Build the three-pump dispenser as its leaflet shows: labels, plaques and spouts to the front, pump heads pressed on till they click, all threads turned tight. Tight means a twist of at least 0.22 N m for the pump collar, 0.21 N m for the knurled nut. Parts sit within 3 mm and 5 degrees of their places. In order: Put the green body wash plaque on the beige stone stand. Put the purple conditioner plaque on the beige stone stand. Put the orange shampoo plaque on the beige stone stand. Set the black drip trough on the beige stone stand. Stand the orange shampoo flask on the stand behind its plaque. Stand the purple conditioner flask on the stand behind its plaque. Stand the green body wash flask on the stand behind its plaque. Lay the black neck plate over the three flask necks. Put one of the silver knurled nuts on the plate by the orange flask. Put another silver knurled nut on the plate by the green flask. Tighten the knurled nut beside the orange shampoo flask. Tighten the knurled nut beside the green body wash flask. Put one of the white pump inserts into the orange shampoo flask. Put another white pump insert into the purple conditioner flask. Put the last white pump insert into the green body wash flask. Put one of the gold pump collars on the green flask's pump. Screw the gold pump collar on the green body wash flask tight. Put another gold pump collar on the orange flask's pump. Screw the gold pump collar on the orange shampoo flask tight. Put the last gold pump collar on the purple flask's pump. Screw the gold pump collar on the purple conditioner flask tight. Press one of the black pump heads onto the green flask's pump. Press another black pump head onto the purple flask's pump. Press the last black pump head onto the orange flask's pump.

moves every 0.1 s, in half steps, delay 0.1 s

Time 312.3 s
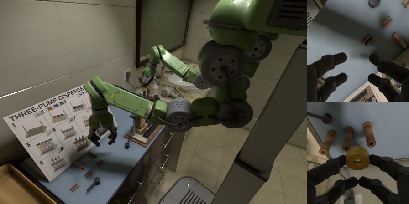C531 R493613500470592525436500423030t519477647i518523647m482508642r482492642e578578452 L456627375500600500403500476033t518525647i518475646m482475647r482525646e531578363

Rt500505499i500493499m500508503r500492503
Rt500504499i500494499m500507502r500494502
Rr500496502
Rt500504499i500495499m500503501r500497501
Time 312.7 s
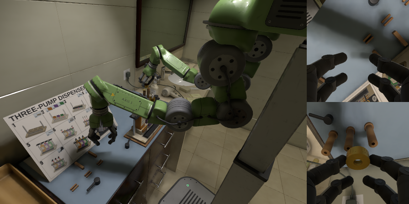C531 R494613500470592525436500423031t519477647i518524647m482515645r482485645e579578452 L456627375500600500403500476033t518525647i518475646m482475647r482525646e531578363

Ri500494498
Rt500505499i500493498m500499500r500500499
hold
Rt500506498i500492498m500498499r500502499
hold
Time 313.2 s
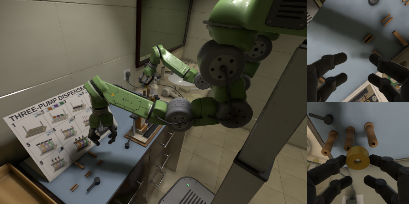C531 R494613501470592525436500423031t519477647i518524647m482517646r482483645e579578452 L456627375500600500403500476033t518525647i518475646m482475647r482525646e531578363

R501494486500496500500r500501500
R498486459499490499500t500506498i500490497m500498499r500502499
R492480432499482499500t500508498i500488497m500496499r500504499
R489474410499478499500t500509497i500486496m500495498r500505498
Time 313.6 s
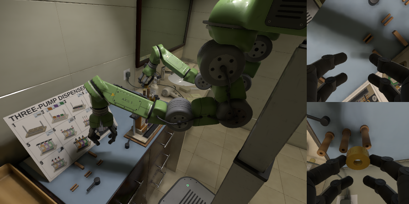C531 R493612497470592524439500421031t519477647i518524647m482516645r482484645e579578450 L456627375500600500403500476033t518525647i518475646m482475647r482525646e531578363

R488472400499476499500m500495499r500505499
R486470399499474499500i500488497m500499500r500501500
R488470400499474499500t500507498i500490497m500502501r500498501
R488470400499474499500t500505499i500492498m500505502r500495502
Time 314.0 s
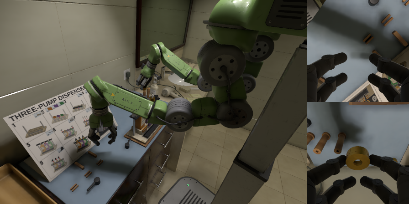C531 R490606476467593518454501411030t519477647i518524647m482511643r482489643e579577444 L456627375500600500403500476033t518525647i518475646m482475647r482525646e531578363

R489472399499474499500i500493498m500505502r500495502
R486470399497474500500t500504499i500494498m500505501r500495501
R488470400499474501500i500495499
R488470400499472501500t500504499m500503501r500497501
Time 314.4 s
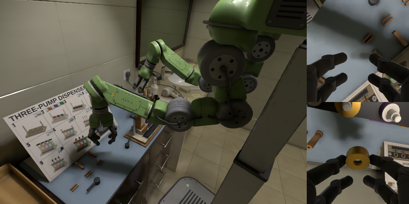C531 R486599451464593510474500403031t519477647i518524647m482516645r482483645e578575437 L456627375500600500403500476033t518525647i518475646m482475647r482525646e531578363

R489472399499472501500t500506498i500492498m500499500r500501500e490480471 Le499502501
R488474397500474503500t500509497i500487496m500493498r500507498e490484471
R489490410500476503500e490496471
R493518433500480503500m500495498e499510482
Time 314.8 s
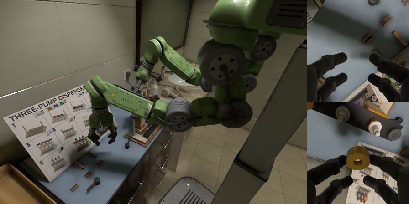C531 R483594429462592503494501400030t519477647i518524647m482514645r482486645e576571430 L456627375500600500403500476033t518525647i518475646m482475647r482525646e531579363

R496528460497486503500t500507498i500489497m500501500r500500501
R501518483t500506499i500491498m500503501r500497501
Rt500505499i500493499m500505502r500495502
Rt500504499i500494499
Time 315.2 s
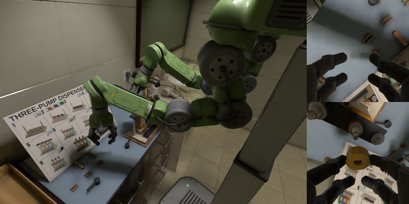C531 R482598421461592499502500400031t519477647i518524647m482513644r482487645e576573428 L456627375500600500403500476033t518525647i518475646m482475647r482525646e531579363

Ri500494499m500504501r500496501
Ri500495499
R506498500t500503499r500497500
R524500503m500502500
R544502506t500504499i500494498m500499500r500500499
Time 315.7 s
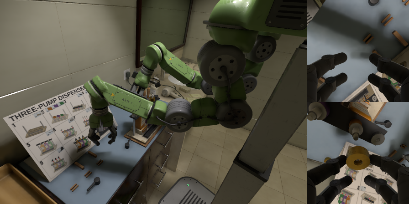C531 R482598421461592499502500400031t519477647i518524647m482518646r482482646e577573428 L456627375500600500403500476033t518525647i518475646m482475647r482525646e531579363

R537508505t500507498i500490497m500496499r500504499
R517516501t500510497i500485495m500491497r500509497
R504520499i500485495m500491497r500509497
R500520500i500487496m500496498r500505498
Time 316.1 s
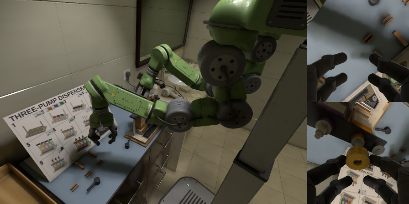C531 R488600422461592499502500400030t519477647i518524647m482515645r482485645e582576428 L456627375500600500403500476033t518525647i518475646m482475647r482525646e531579363

R500522500t500508498i500490498m500502501r500499501
R503524500t500506498i500492498m500505502r500495502
R506516500t500505498i500493498m500506502r500494502
Rt500504499i500494499r500495502
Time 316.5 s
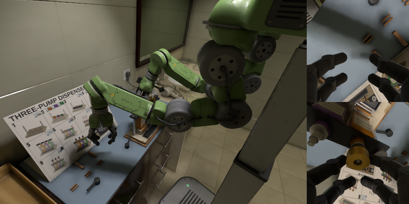C531 R488606422461592499502500400030t519477647i518524647m482512644r482488644e583579428 L456627375500600500403500476033t518525647i518475646m482475647r482525646e531579363

Rm500504501r500496501
Rt500507498i500490497m500498499r500502499
Rt500509497i500487496m500495498r500505498
R501500499
